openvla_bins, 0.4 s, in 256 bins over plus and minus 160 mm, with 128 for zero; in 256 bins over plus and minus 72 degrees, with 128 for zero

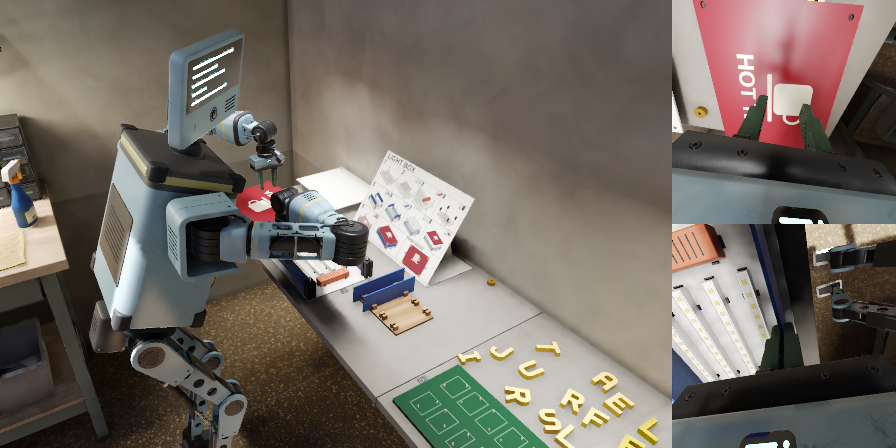R -151 111 1611, -1 86 51, -85 26 -46, 3. L -253 -146 1898, -1 86 52, -85 27 -45, 41. Base. Camera 1842, 1 -86 -51

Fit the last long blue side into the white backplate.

128 132 131 128 128 128 35 128 128 128 128 128 128 96 128 128 128
